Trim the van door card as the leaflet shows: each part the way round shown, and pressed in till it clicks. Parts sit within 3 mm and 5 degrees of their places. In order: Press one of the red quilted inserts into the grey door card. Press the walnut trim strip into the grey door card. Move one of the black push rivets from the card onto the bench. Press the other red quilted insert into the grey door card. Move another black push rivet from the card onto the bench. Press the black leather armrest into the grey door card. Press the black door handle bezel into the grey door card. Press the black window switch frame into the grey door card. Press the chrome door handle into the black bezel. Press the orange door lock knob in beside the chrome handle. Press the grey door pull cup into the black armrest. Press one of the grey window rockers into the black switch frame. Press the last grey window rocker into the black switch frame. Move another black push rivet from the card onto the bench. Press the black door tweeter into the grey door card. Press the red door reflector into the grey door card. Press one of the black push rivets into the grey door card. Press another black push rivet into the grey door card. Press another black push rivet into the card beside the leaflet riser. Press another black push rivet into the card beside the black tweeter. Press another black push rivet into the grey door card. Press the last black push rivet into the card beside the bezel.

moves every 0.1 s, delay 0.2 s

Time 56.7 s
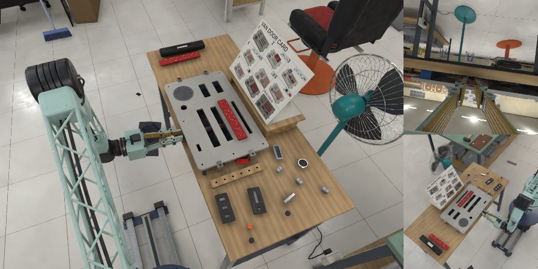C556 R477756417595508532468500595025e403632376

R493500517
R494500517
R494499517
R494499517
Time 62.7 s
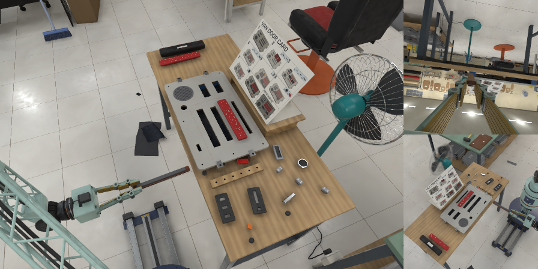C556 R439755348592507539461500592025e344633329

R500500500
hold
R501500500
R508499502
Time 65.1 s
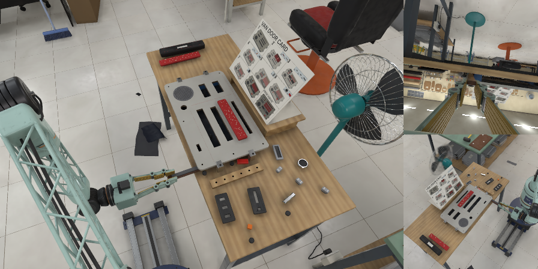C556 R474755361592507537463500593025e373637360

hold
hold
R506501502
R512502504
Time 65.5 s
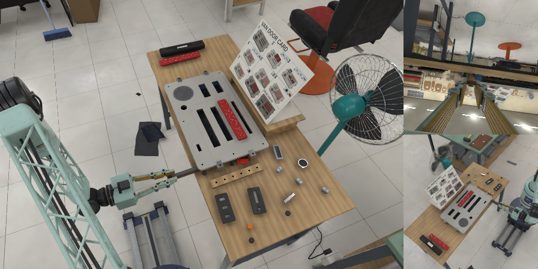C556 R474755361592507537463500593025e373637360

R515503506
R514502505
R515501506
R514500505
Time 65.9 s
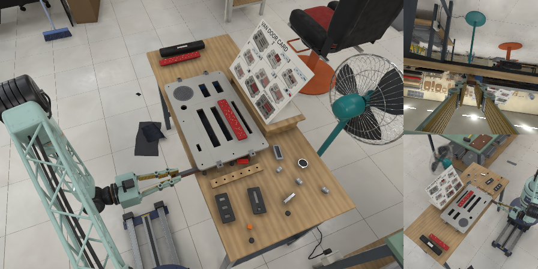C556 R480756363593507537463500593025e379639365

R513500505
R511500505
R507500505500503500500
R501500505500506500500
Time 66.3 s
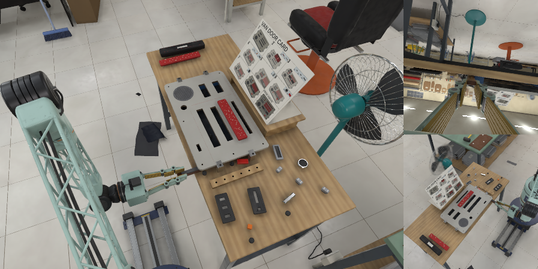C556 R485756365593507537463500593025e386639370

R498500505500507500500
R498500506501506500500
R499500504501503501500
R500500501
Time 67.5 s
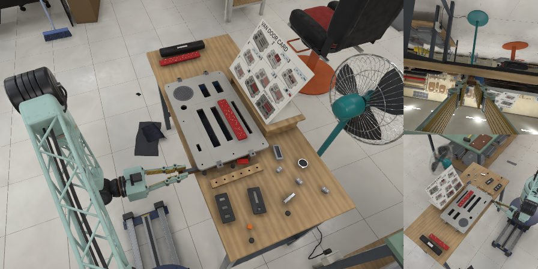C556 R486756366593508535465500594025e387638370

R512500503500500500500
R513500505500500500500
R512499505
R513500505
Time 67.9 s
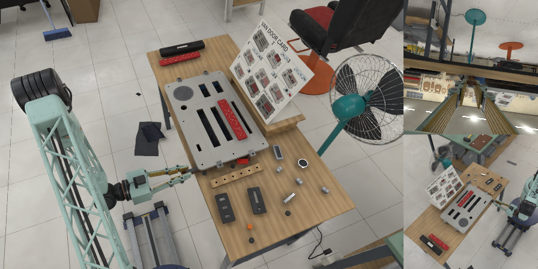C556 R490756367592508537463500593025e392639373

R511500505
R506500504500503499500
R502499503500506499500
R500500503500507500500
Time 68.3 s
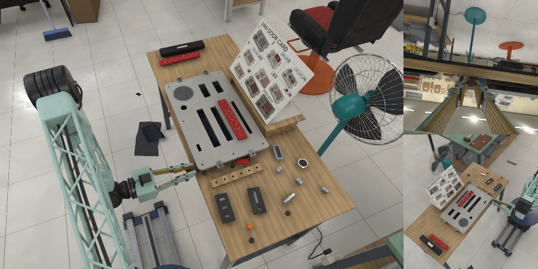C556 R494756369593508536464500593025e398639376

R500500502501506500500
R500500501500504500500
hold
R500500500
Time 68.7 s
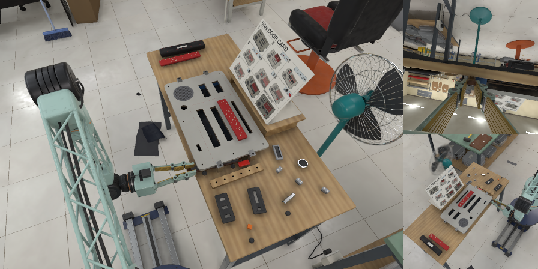C556 R494756371596507526473500596025e400636376

hold
R499500499
R494500497500499500500
R487500495
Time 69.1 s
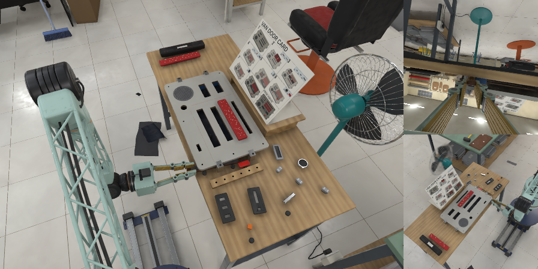C556 R494756370596508527473500596025e400636376

R476499491500498500500
R468500487500497500500
R460500484500497500500
R455500481500498500500
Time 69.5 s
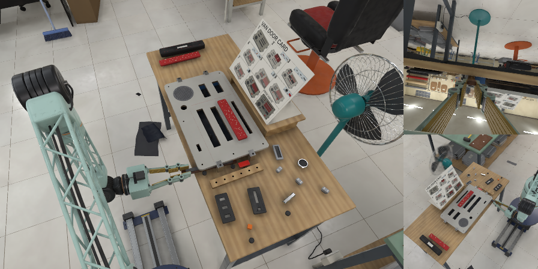C556 R482756365594508532467500595025e387636369

R451500478500498500500
R451500477500498500500
R452499477500499500500
R452499478500500500500
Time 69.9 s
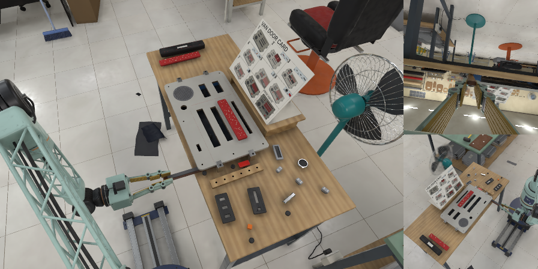C556 R464756357592507537463500593025e363637352

R455500481
R460499484
R469496489
R476492493499501500500
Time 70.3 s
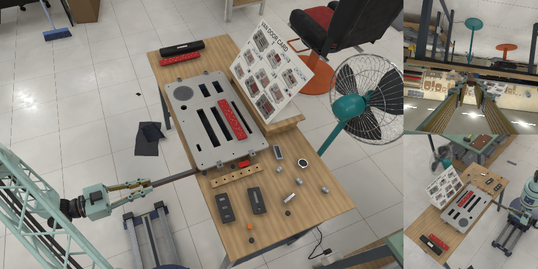C556 R445756348592507538462500592025e346634332

R484486497497500499500
R488480500493500497500
R494476505486500494500
R498475508480501491500
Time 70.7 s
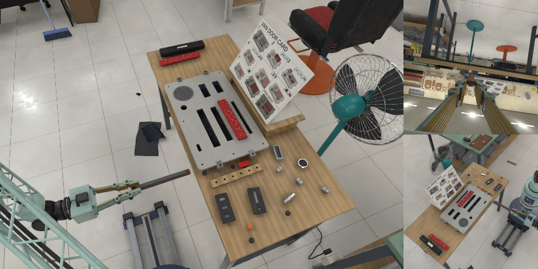C556 R436750346592508538462506592025e345626324

R504478512474500488500
R509482515469499485500
R515488518465499484500
R519493519464499484500
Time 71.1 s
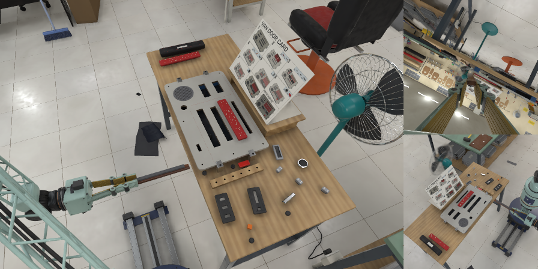C556 R438740351594508533467547582025e353615327

R524498520463499484500
R527500520462498484500
R530502519462498484500
R532503517461498484500
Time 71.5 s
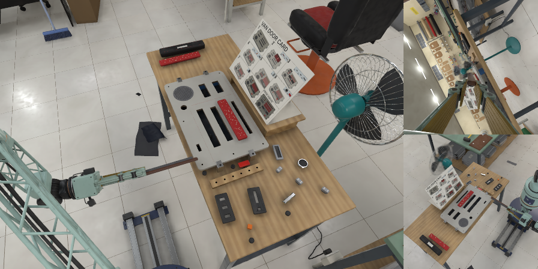C556 R447738360595504530484590541025e363617339

R535505517460498484500
R535505516461499484500
R536505515461499484500
R535505514461499485500
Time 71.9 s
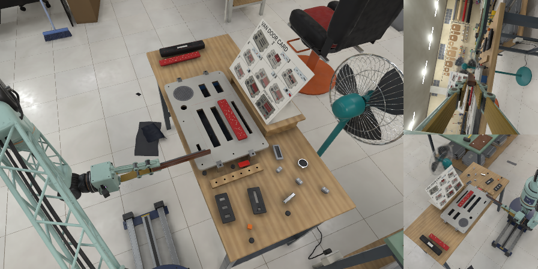C556 R462740367596499529507598482025e373624353

R535506512461499485500
R534506510461499484500
R532507509461498484500
R530507508463499486500
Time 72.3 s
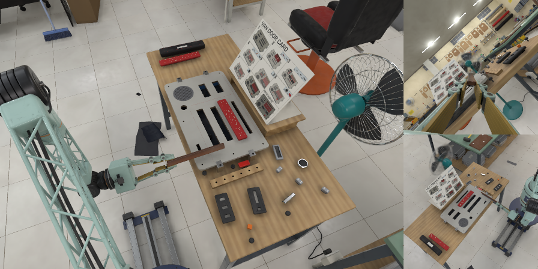C556 R477742373595494532527567431025e386631366

R526508507466499487500
R523508506470499488500
R517508504476499490500
R513508503483500493500
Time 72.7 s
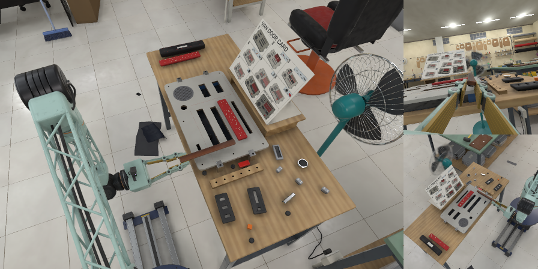C556 R489745377593492536537517409025e396638375

R507508502491500497500
R503508501
hold
hold
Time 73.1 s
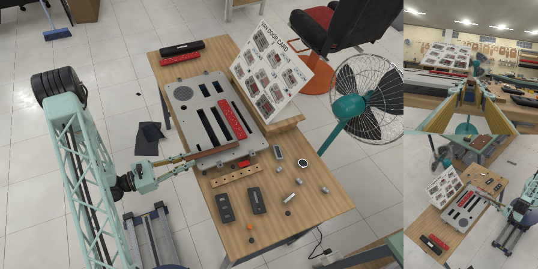C556 R493749378592492537537500407025e400643379

hold
R500500500
R500502500
R500504500
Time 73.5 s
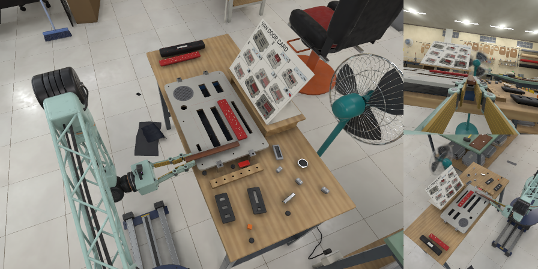C556 R493749378592492537538500407025e400643379

R500505500
R500504500
hold
R500502500
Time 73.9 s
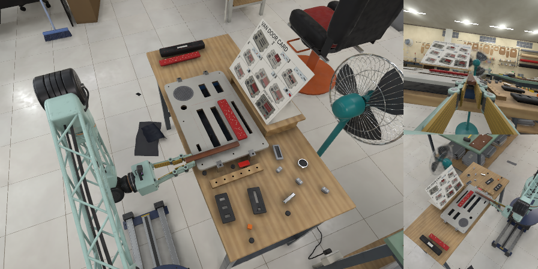C556 R493751377592492537537500407025e399645379

hold
hold
R500500500500500500517
hold
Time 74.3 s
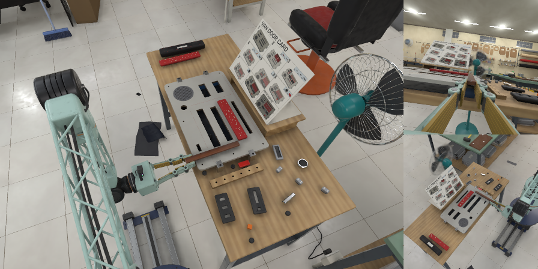C556 R493751377592492537538500407025e399645380

hold
hold
hold
hold
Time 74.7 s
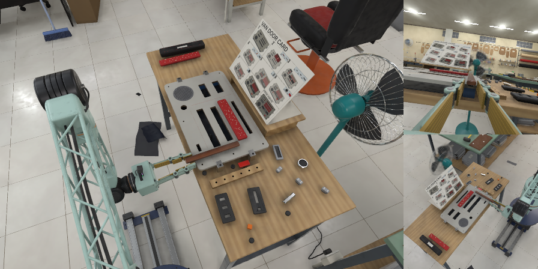C556 R493751377592492537538500407042e399646380

hold
R497495499
R493488497
R492481497501503501500
R493477499503507503500
R496474502507513505500
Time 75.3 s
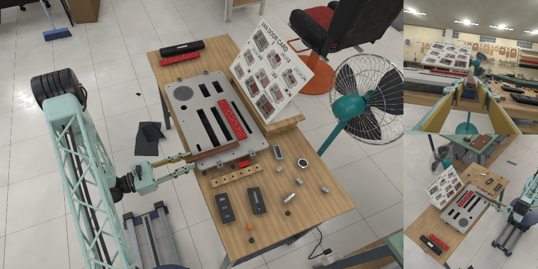C556 R491748377593492537537500407042e397640376

R499472504510518506500
R504475506512522508500
R506479508514524508500
R510484510516526509500
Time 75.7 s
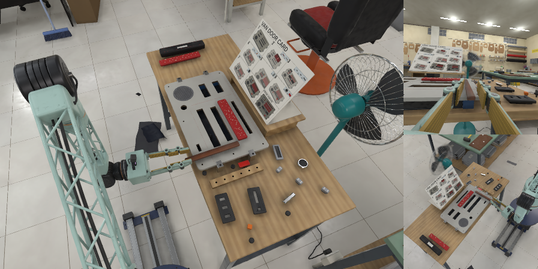C556 R490735378599499511511516402042e406618369

R513488510517527509500
R516491510518527509500
R517495510519526508500
R519496510520526508500
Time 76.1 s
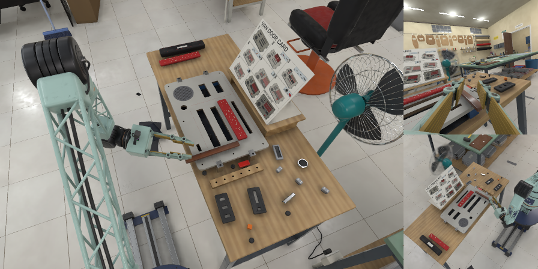C556 R494729382596513476473535410042e426605367

R521495510520526508500
R522495509522526508500
R522496509522526508500
R521496507523527507500
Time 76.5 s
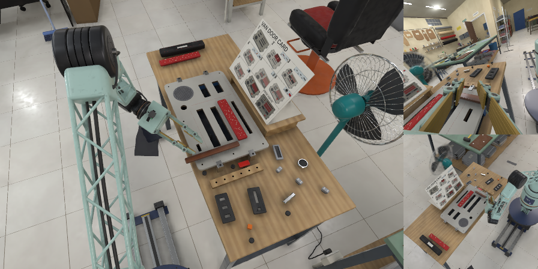C556 R501727386577536448437552443042e448597366

R519497505524527507500
R517497503524527506500
R516498502526528506500
R515500501527530506500
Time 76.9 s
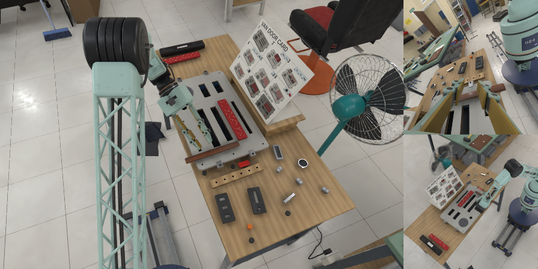C556 R510725390544566439417555499042e469586357

R513501499528530506500
R511503499528529505500
R510503497527527504500
R509504497525525503500
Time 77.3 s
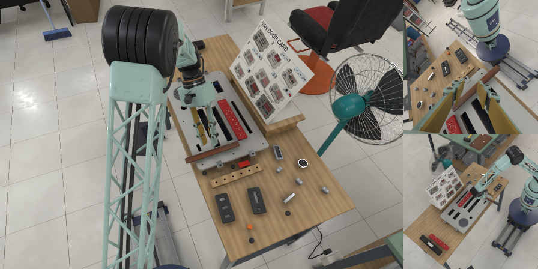C556 R515726390518587454423542548042e485572340

R507504497522522502500
R505505497519519502500
R504505497517517502500
R503505498514513501500
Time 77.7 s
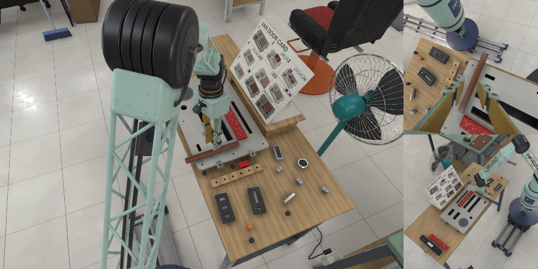C556 R519727390503598482446517583042e491561323

R501506497510509500500
R500507498505505500500
R500507499
R500505500
